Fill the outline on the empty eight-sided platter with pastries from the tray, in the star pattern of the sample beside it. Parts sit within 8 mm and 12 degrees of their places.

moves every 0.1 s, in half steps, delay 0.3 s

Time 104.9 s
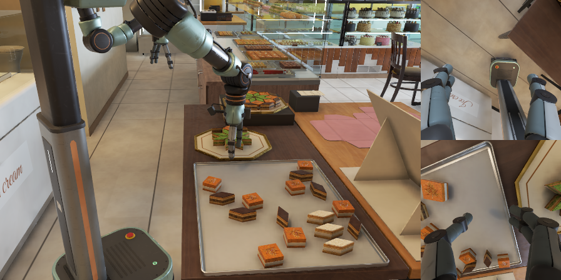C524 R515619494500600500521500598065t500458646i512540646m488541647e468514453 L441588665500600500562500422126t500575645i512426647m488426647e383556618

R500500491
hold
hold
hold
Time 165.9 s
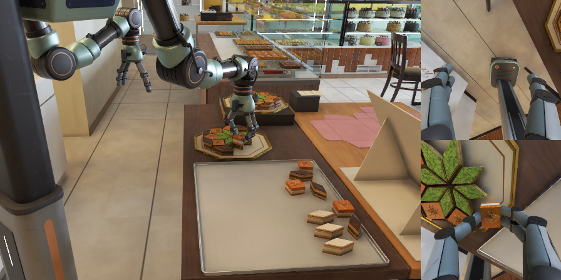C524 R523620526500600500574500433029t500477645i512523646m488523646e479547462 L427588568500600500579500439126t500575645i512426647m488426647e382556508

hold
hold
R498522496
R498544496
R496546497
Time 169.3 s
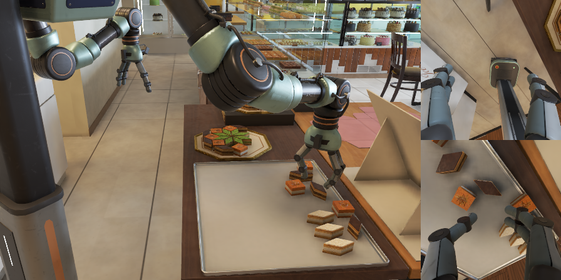C524 R568618449500600501581501441048t500467645i512532646m488532646e506540403 L427588568500600500579500439126t500575645i512426647m488426647e382556508

R547506419499496498500
R528504453
R508500485
hold
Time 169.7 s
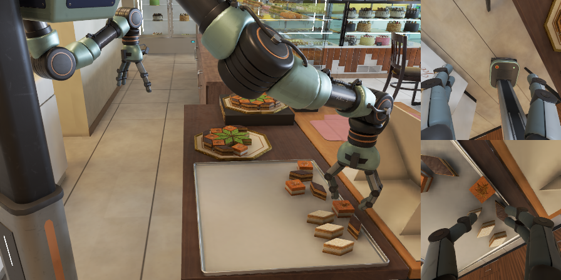C524 R581619426500600501583501444048t500467645i512532646m488532646e513531396 L427588568500600500579500439126t500575645i512426647m488426647e382556508

hold
hold
hold
hold
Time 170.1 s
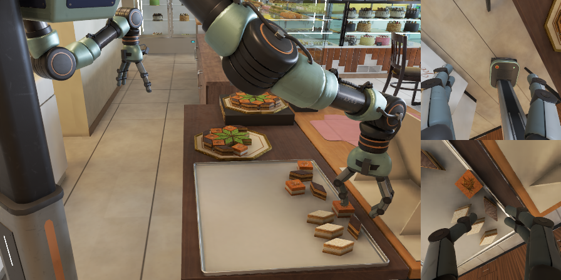C524 R583619422500600501583500444048t500467645i512532646m488532646e515530396 L427588568500600500579500439126t500575645i512426647m488426647e382556508

R496500500
hold
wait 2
R500526500500496500500t500508500i500492500m500492500
R500552500500494500500t500512500i500489500m500489500
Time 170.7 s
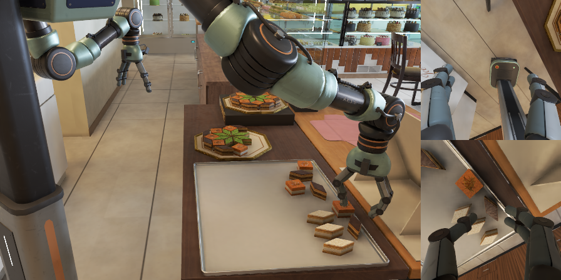C524 R583620422500600500583500444048t500467645i512532646m488532646e514530396 L427588568500600500579500439126t500575645i512426647m488426647e382556508

R496554502t500512500i500489500m500489500
R498534501499498498500t500502500i500499500m500499500
R497520499t500505498i500496499m500496499
R497510499t500501500i500500501m500500501
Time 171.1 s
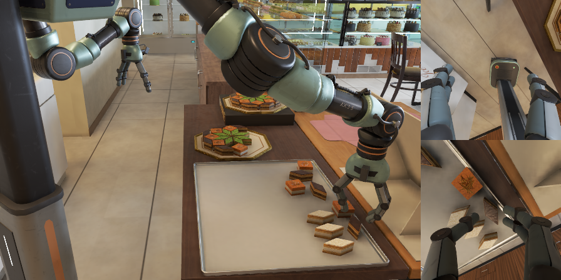C524 R583625422500600501584501446037t500473645i512527646m488527646e514532401 L427588568500600500579500439126t500575645i512426647m488426647e382556508

R497504499t500505499i500497499m500496499
Rt500507499i500495499m500494499
Rt500509497i500493498m500492497
R499498498i500495499m500492498
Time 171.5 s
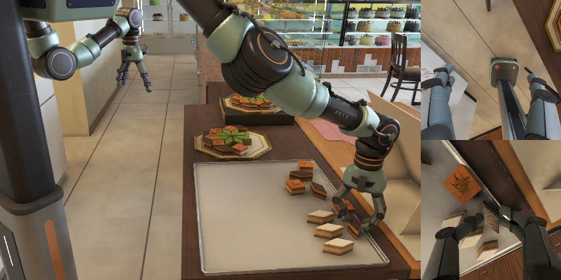C524 R583630422500600500585500447026t500479645i512522646m488522646e515534406 L427588568500600500579500439126t500575645i512426647m488426647e382556508

R499490498t500507498i500496499m500491498
R498476501m500490498
R496458502
R493446508500502500500
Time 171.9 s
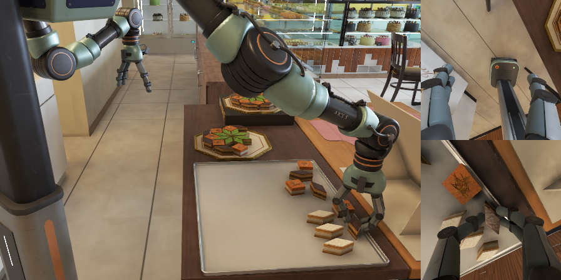C524 R583630422500600500585500447019t500482644i512516645m488522646e515534405 L427588568500600500579500439126t500575645i512426647m488426647e382556508

R480458537500510500500t500505499m500492498
R464476567501520502500t500504499i500501501m500493498
R452490591501524502500t500503499m500494498
R445492606500526500500t500502499i500502501
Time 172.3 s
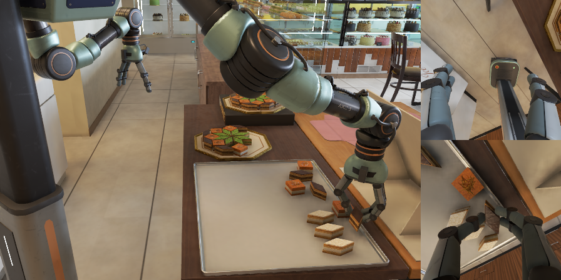C524 R582623423500600500584500446018t500483644i512515644m488521647e514532398 L427588568500600500579500439126t500575645i512426647m488426647e382556508

R443492609500526500500t500501500i500502501m500495499
R443494609500526500500t500501500i500502501m500496499
R444496611500526500500
R444496611500526500500i500502500
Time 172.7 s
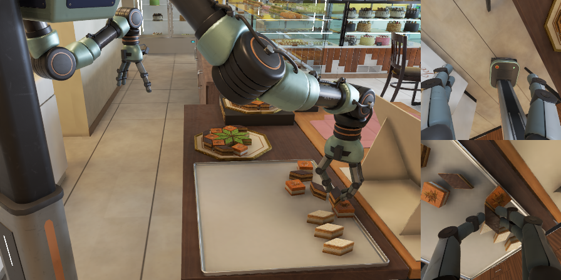C524 R574619441500600500575500433020t500482645i512516645m488522647e510536400 L427588568500600500579500439126t500575645i512426647m488426647e382556508

R446498607500524500500t500501499m500497499
R444498611500524500500t500501500
R443500609500526500500
R443500609500526500500t500504499i500499500m500495499
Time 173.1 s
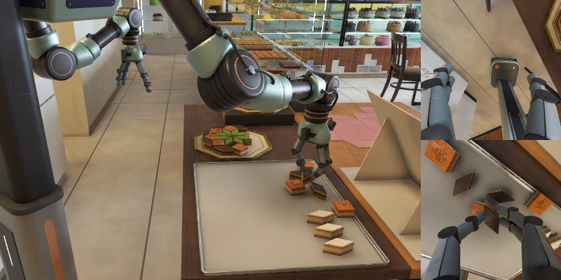C524 R562618465500600500560500420022t500481645i512518646m488521647e503545413 L427588568500600500579500439126t500575645i512426647m488426647e382556508

R445500608500526500500t500505498
R443502609502526499500i500498500
R444504606502524499500t500504499
R445504606500524500500t500503500
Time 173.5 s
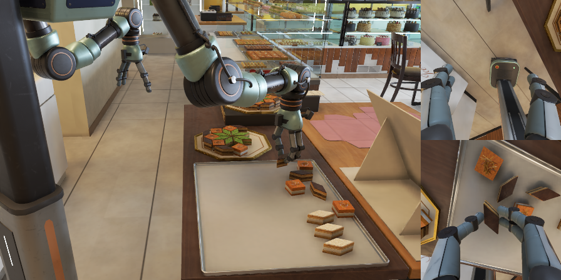C524 R551618488500600500545500410023t500480646i512519646m488521647e496550432 L427588568500600500579500439126t500575645i512426647m488426647e382556508

R451506594500526500500t500502500
R459508579500524500500i500501500m500496499
R475504544502514499500t500501499i500502500
R491500513m500497499
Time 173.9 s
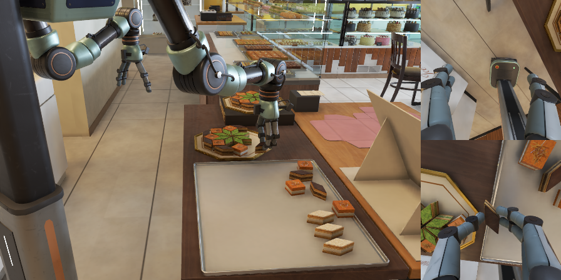C524 R541619509500600500529500404021t500481645i512517646m488521647e489548452 L427588568500600500579500439126t500575645i512426647m488426647e382556508

hold
R500500496500500500500
Rt500504499i500499500m500495499
Rt500505499i500498500
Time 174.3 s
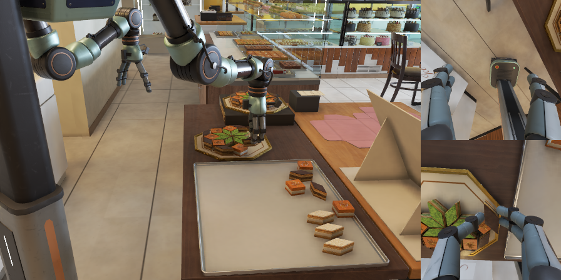C524 R534620523500600500516500401022t500480645i512518646m488521647e487545461 L427588568500600500579500439126t500575645i512426647m488426647e382556508

R498502501m500494498
R499520498500504500500
R500540496500508500500t500503499m500495498
R500540496t500502499i500501500m500496499
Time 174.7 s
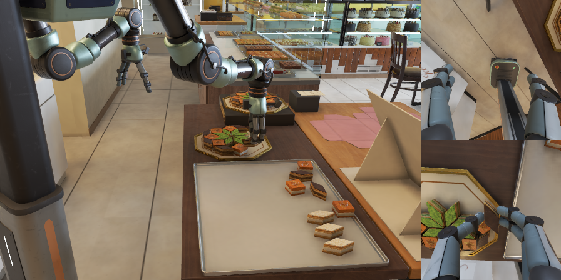C524 R534620523500600500516500401021t500481645i512518646m488521647e487545461 L427588568500600500579500439126t500575645i512426647m488426647e382556508

R498530501t500501499
R489518510i500502500m500497499
R479510517t500501500
R474504520t500503500i500499500m500495499
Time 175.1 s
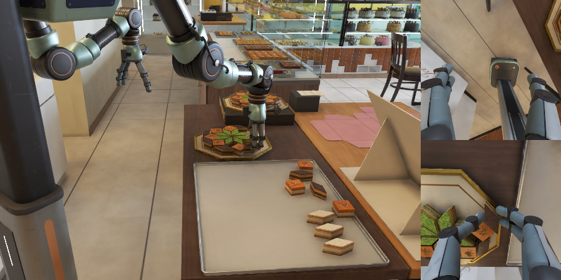C524 R534627522500600500512500401021t500481645i512517646m488521647e489544462 L427588568500600500579500439126t500575645i512426647m488426647e382556508

R475502517t500505499i500498500m500494499
R480502514t500506498m500494498
R490502507t500505499
R498502501t500503499m500495499
